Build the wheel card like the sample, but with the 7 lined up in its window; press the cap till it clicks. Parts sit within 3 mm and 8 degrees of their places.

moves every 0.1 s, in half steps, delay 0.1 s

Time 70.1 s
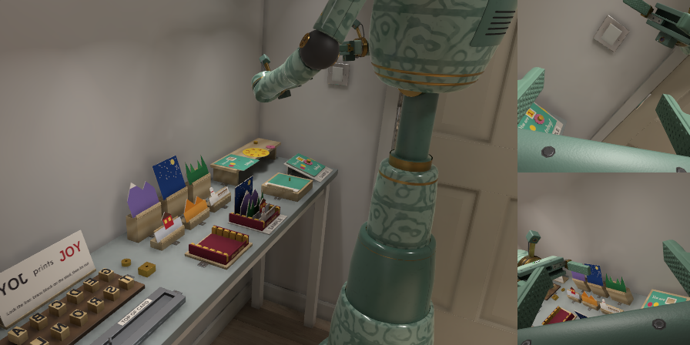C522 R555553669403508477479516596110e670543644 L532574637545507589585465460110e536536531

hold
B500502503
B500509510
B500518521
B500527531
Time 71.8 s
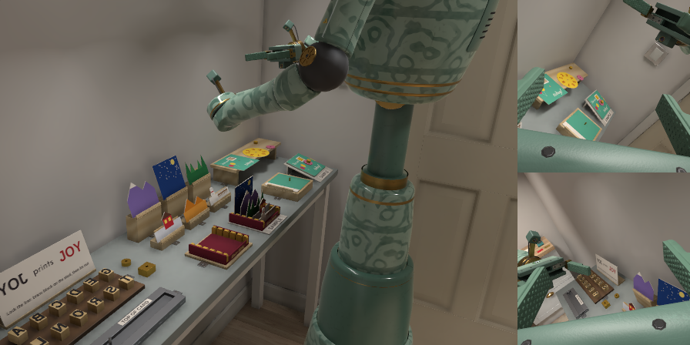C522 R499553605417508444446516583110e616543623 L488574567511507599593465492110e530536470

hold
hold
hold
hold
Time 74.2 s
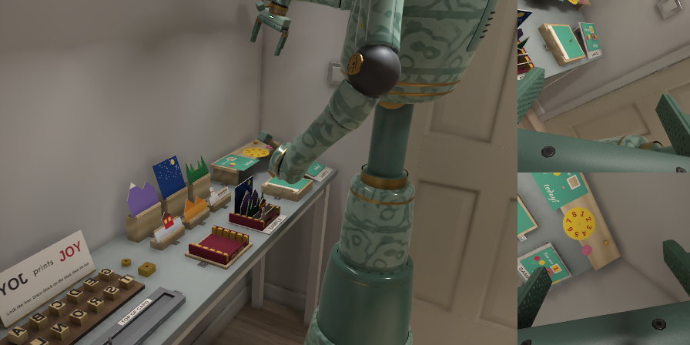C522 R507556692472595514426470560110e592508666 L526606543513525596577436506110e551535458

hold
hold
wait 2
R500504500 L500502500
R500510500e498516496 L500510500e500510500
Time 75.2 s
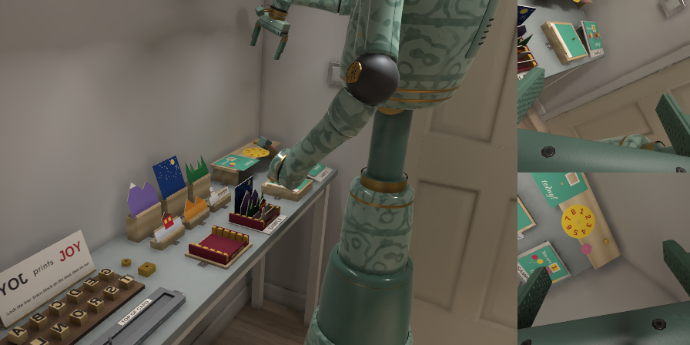C522 R507561692472595514426469560110e591512665 L526610543513525596577436506110e550539458

R500546500e500546497 L500546500e498544503
R500554500e498548496 L500552500e496548509
R500552500e498548496 L500550500e497546508
R501544498e498544499 L500544500e499544502
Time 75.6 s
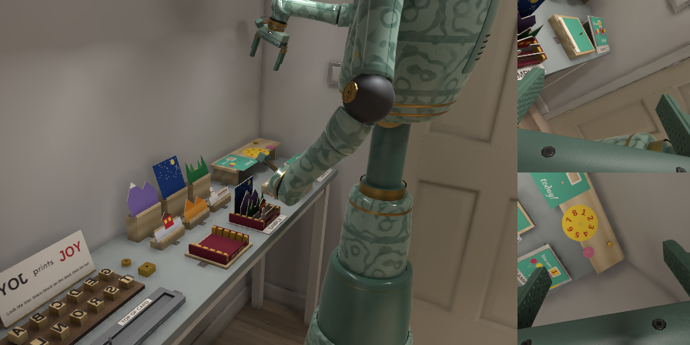C522 R507571692472595514426470560110e591521665 L526620543513525596577436506110e550548459

R501538498e500542500 L501540498e500542497
R501540498e500544500 L501542498e500542497
R502542501e498544499 L503542500e501542498
R500544500e498544499 L500544500e499544502
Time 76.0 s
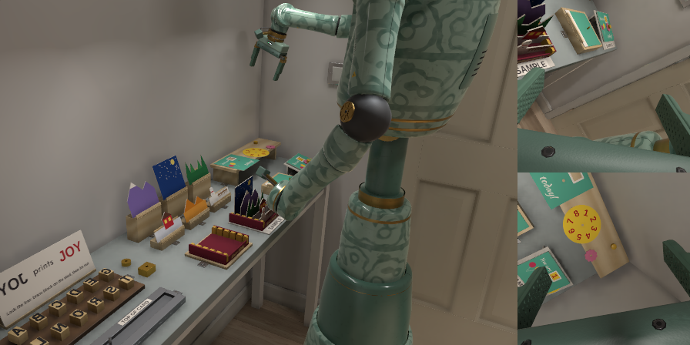C522 R507580692472595514426469560110e591531665 L526629543513525596577436506110e550557459

R500540500e498542499 L500542500e500542500
R500542500e498544499 L500542500e499542502
R500540500e498544499 L500542500e500542500
R501540498e500544500 L500540500e500542497
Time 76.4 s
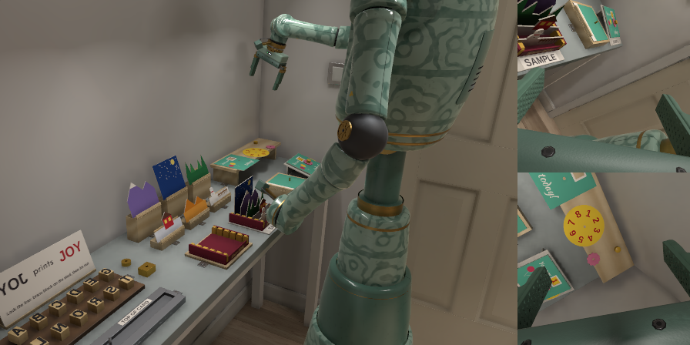C522 R507589693472595514426470560110e591540664 L526638543514525596577436506110e550565459

R501542498e500544500 L500542500e498542499
R500544500e500544500 L501544498e500542500
R500542500e497544500 L500542500e500542500
R500540500e499544502 L500540500e500542497
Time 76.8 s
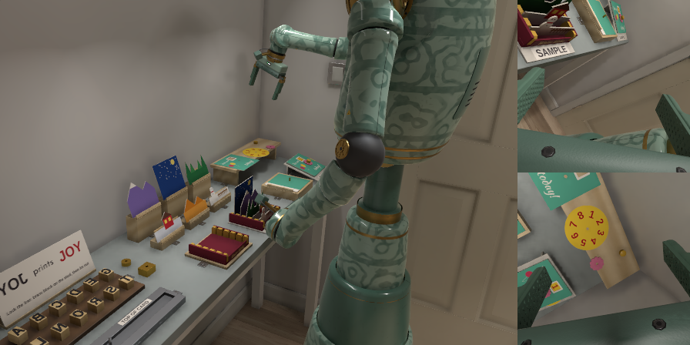C522 R507598692472595514426469560110e591549664 L526647543514525596577436506110e549574459

R500544500e499544502 L501542498e498542499
R500544500e499544502 L503544500e500542500
R500540500e499544502 L500542500e498542499
R503542500e500546500 L500542500e498544499
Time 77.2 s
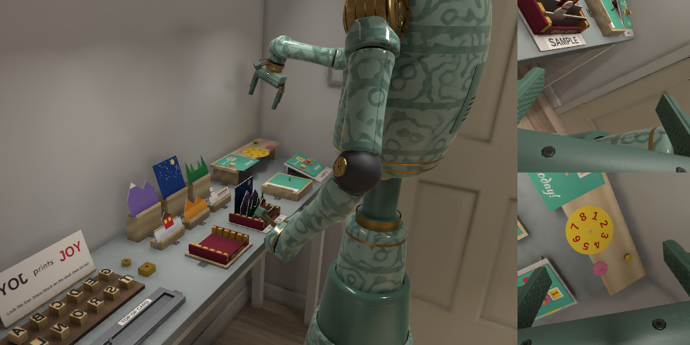C522 R507607692472595514426469560110e591558664 L526656543514525596577436506110e549583459

R503542500e499544502 L500540500e500542497
R500542500e499544502 L500542500e500542500
R500542500e497544500 L500544500e499542502
R500540500e499544502 L500540500e498540499
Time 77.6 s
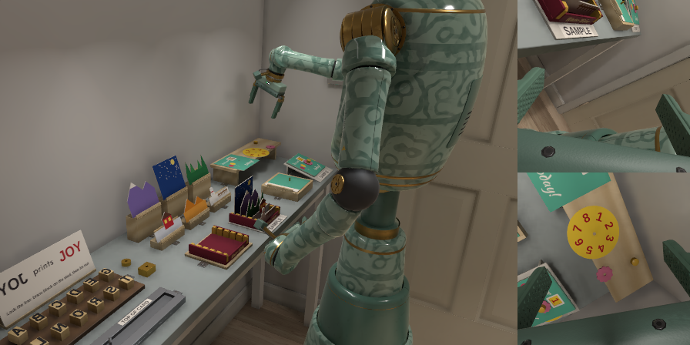C522 R507617692472595514426469560110e591570665 L526666543513525596577436506110e549594459

R501540498e499544502 L500538500e500540497
R501542498e499544502 L501542498e498542499
R500542500e499544502 L501542498e498542499
R500544500e499544502 L500544500e499542502
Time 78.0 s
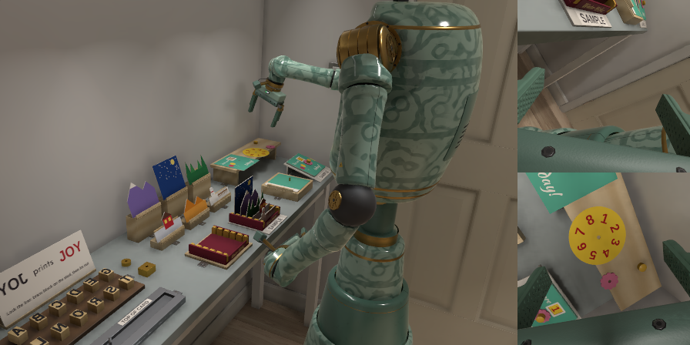C522 R507625692472595514426470560110e591577665 L526674543514525596577436506110e549601459

R500540500e500544503 L500540500e498540499
R501540498e499544504 L502540501e498540499
R502540501e499544504 L500540500e498542499
R502540501e499544504 L500540500e498542499
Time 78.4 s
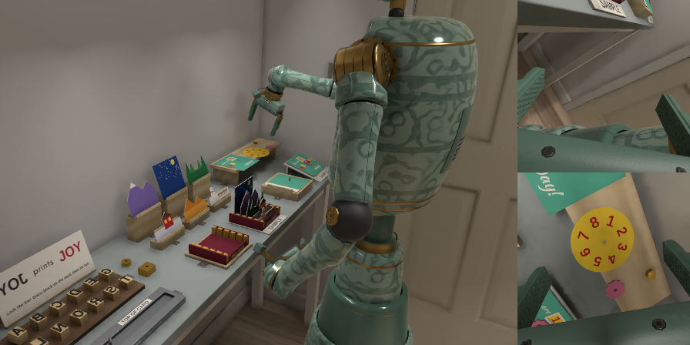C522 R507633692472595514426469560110e591586665 L526683543514525596577436506110e548609459

R500534500e499542504 L500534500e499538494
R501526498e500538507 L501528498e498532489
R500518500e499528504 L501520498e499524492
R500510500 L500510500e500512497
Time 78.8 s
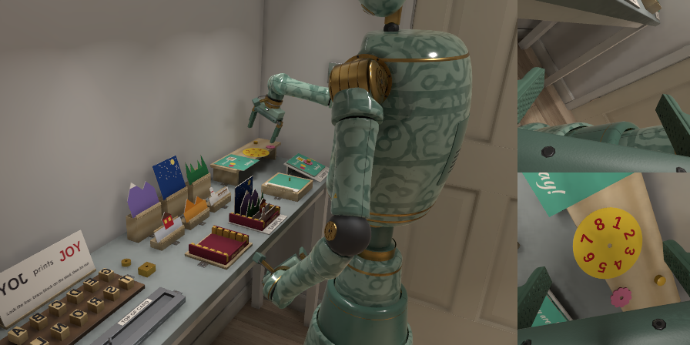C522 R507640692472595514426469560110e592597667 L526690543513525596577436506110e548618457

hold
L500502500
hold
hold
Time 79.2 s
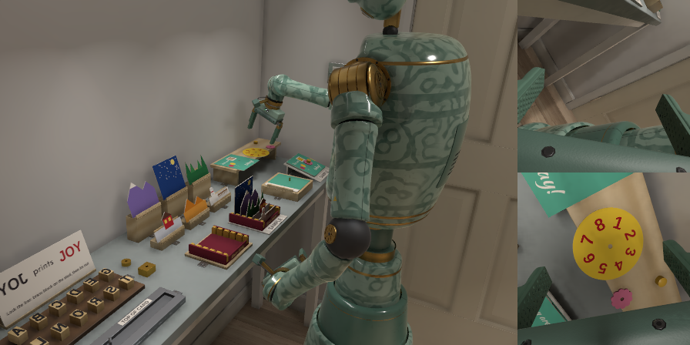C522 R507641692472595514426469560110e591597667 L526690543513525596577436506110e548618457

hold
R500504500 L500504500
R500516500e497518500 L501516498e498514499
R501534498e499536502 L501532498e497530498
R501546498e500548503 L501544498e497542498
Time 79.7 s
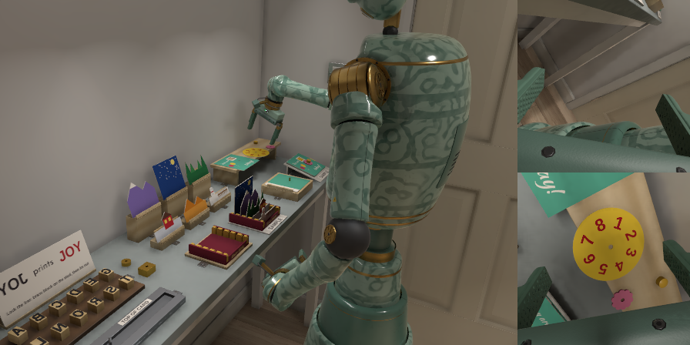C522 R507642693472595514426469560110e591598667 L526691543513525596577436506110e548620458

R502542501501500498500e499546504 L500542500e497542498
R502530501e498536506 L500532500e497534498
L500514500
R500500500 L500502500
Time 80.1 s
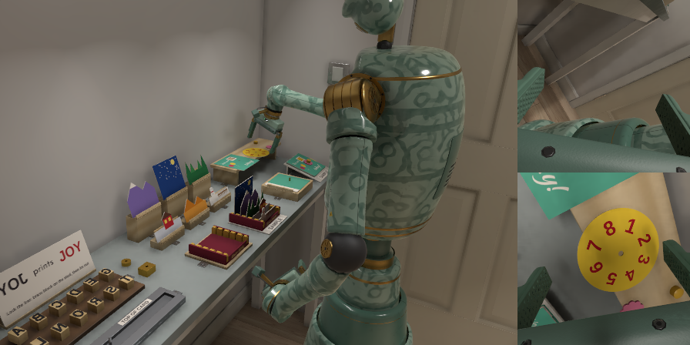C522 R507651692473595515426470560110e591608668 L526700543514525596577436506110e547628457

hold
hold
hold
R500506507496500495500
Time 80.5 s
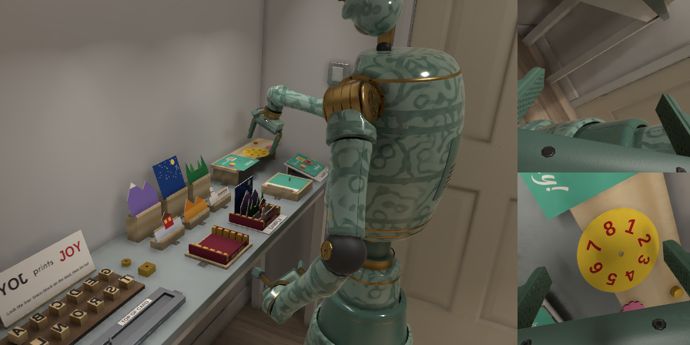C522 R507651692473595515426470560110e591607668 L526700543513525596577436506110e547628457

R501512518492500487500
R500518537488498479500
R499522552485500474500
R497522550486500475500
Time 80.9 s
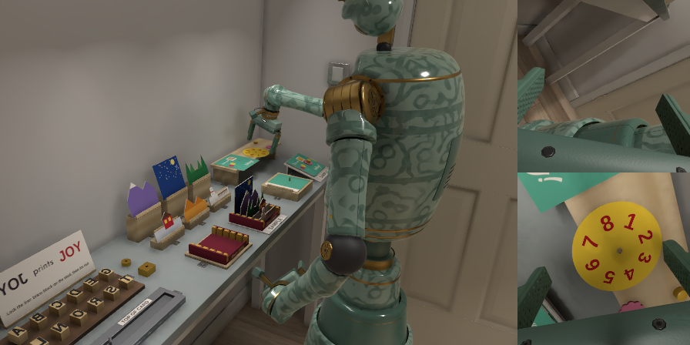C522 R507653696481598510424479561110e585605668 L526700543513525596577436506110e547628457

R498522539490500477500
R500520523495500484500
R502516511497500490500
hold
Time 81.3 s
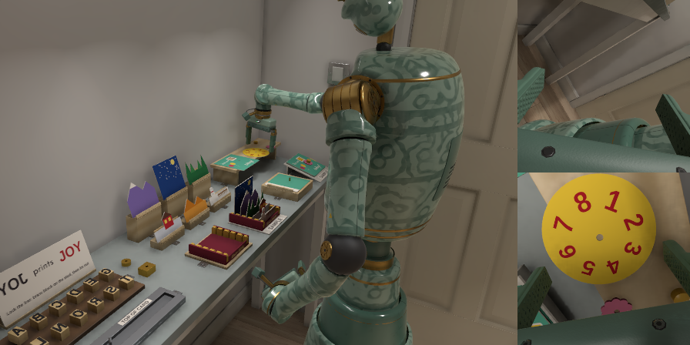C522 R507658705497600501422497562110e569597665 L526700543513525596577436506110e547628457

R502502501
hold
R502500501500500500500
hold
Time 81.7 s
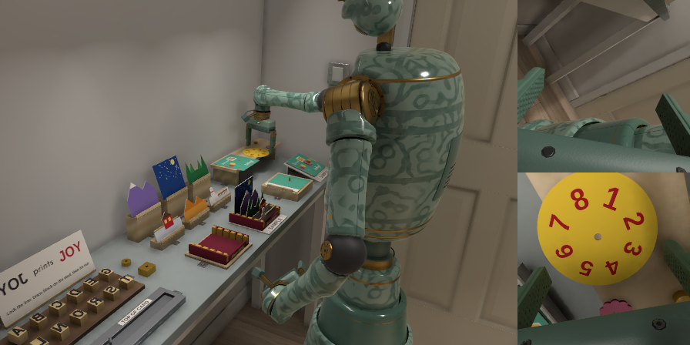C522 R507659705499600501422498562110e567596664 L526700543513525596577436506110e547628457

hold
R500506500
R500514500
R500514500
